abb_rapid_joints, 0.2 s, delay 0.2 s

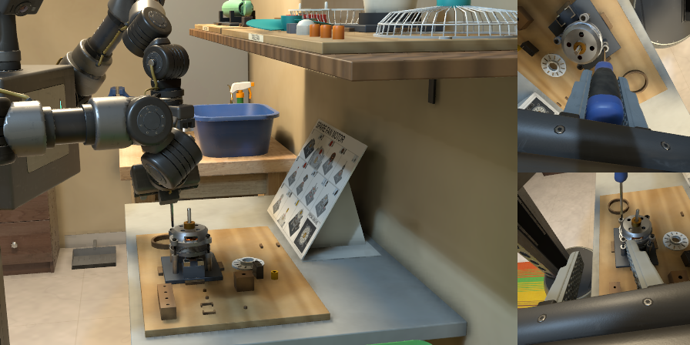R joints 103 58 -101 99 -52 63 -143, 460 -243 240, -34 81 -47, 90 42 7, 52. L joints 140 -7 -119 103 -42 40 -95, 423 -37 252, 0 -1 -100, -87 50 -1, 29. Torso joints 682. Base. Camera 822 -1457 558, -14 96 -22, 99 14 -1
T_ROB_R: MoveAbsJ [103.3,57.5,-101.3,98.8,-52.3,63.2,-142.9], vmax, fine, tool0;
T_ROB_R: g_MoveTo 52.1;
T_ROB_L: MoveAbsJ [140.1,-7.0,-119.1,103.5,-41.9,40.0,-94.5], vmax, fine, tool0;
T_ROB_L: g_MoveTo 28.8;
Set_torso [682.3];
Set_base [0.0,0.0,0.0];

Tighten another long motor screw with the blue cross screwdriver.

T_ROB_L: MoveAbsJ [136.3,-5.9,-114.4,103.0,-49.4,37.9,-54.7], vmax, fine, tool0;
T_ROB_L: g_MoveTo 0.5;
Set_base [0.1,0.0,0.0];
